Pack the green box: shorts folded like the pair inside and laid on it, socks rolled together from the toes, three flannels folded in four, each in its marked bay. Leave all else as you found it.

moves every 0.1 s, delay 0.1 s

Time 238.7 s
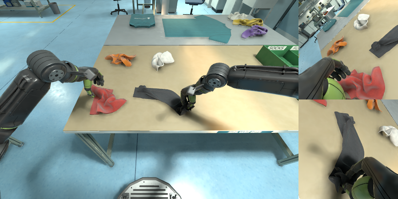C550 R547619341515596476448528581000t517545621i521561626m503558626r488552622l472554609e612544289 L444595345501600505477505403054t515488624i521419625m504419625r487418622l472416609e387585276 E500550

R492493511487500492500
R491498512487500491500e464497525
R490505514487500491500e460502525
R490508515488500491500e457506524
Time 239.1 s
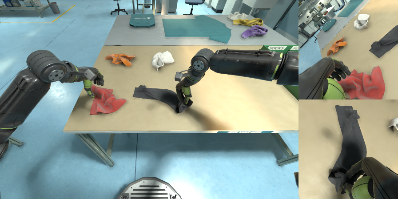C550 R544617345527587458453550573000t517545622i521561626m503558626r488552622l472554609e598542300 L444595345501600505477505403054t515488624i521419625m504419625r487418622l472416609e387585276 E500550

R491508514488500492500
R491508513488500492500
R492508512488500492500
R494505508492499495500
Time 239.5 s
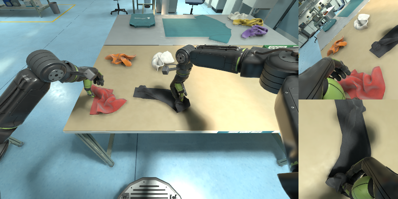C550 R541620350535575444460566563000t517545622i521560626m503557626r488552622l472554609e580546309 L444595345501600505477505403054t515488624i521419625m504419625r487418622l472416609e387585275 E500550

Rm501489494
hold
Rm501489495
hold
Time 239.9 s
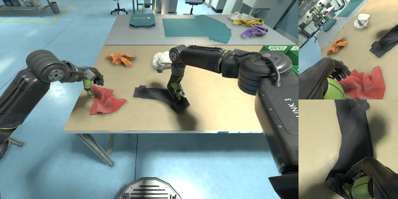C550 R539621353540567437463574556000t517544622i521560626m504557625r488552622l472554609e572549311 L445595345501600505477505403054t515488624i521419625m504419625r487418622l472416609e388585275 E500550

hold
R501499500
R502499500l500499500
Rr500499500
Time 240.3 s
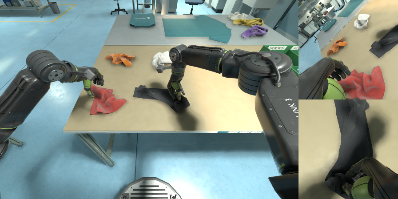C550 R539621353540567438463574556000t517544622i521560626m504557626r488552622l472554609e572549311 L444595345501600505477505403054t515488624i521419625m504419625r487418622l472416609e387585275 E500550

hold
hold
R500505500
R499510501
R500507500t501521490i499481493m501491496r500502500l500502500
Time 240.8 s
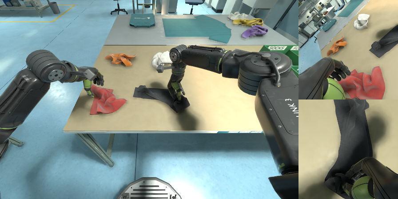C550 R539622353540567438463574556000t517544622i521560626m504557626r488551622l472553609e571550312 L444595345501600505477505403054t515488624i521419625m504419625r487418622l472416609e387585275 E500550

R501500498t499504498i499491497m501497498r500506500l500505500
Rt498492502i500498499m500501499r500508500
R501497498t497489502i500501499m500504499r500508500l499508500
R502497498t497489502m500504500l500506500
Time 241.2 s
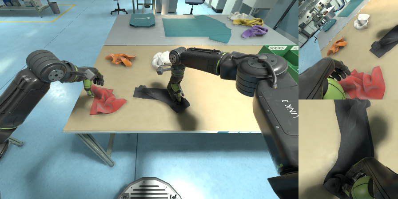C550 R539624353540567438463574556002t517541623i521559626m504557625r488556622l472557609e571551312 L444595345501600505477505403054t515488624i521419625m504419625r487418622l472416609e387585275 E500550

R502497498t498491501i500504500m500505500r500505500l500507500
R502497497t500496500l501504500
Rt501497500i500504500m500504500r500504500l500505500
R502497498r500503500l500503500
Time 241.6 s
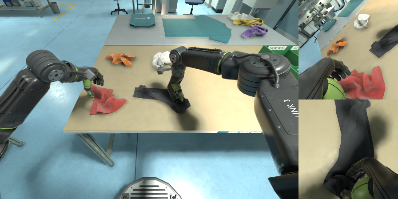C550 R539623353540567438463574556017t514530624i521562625m504563625r488563622l472565609e572550311 L444595345501600505477505403054t515488624i521419625m504419625r487418622l472416609e387585275 E500550

R502497498t500497500i500504500m500504500r500504500l500504500
R501497497
R501497498
R499494502
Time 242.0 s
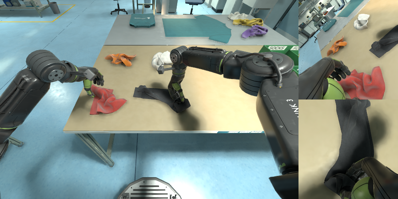C550 R539622352540567438463574556024t515527624i521567625m504567625r488567622l472569609e573550311 L444595345501600505477505403054t515488624i521419625m504419625r487418622l472416609e387585275 E500550

R496490506
R494489509
R494489509
R494489508
